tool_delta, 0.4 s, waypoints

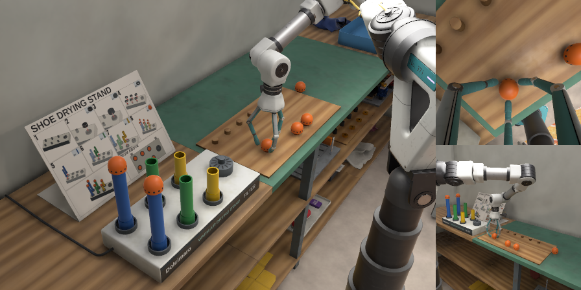R 176 886 1238, 0 100 0, 96 0 -28, 51, tips 0 -32 200, 27 15 200, -29 16 199. Base. Camera 1742, 1 58 81, 100 -1 0

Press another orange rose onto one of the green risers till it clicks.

R500500502500500500473t500510500i492495500m506497500 B500500500
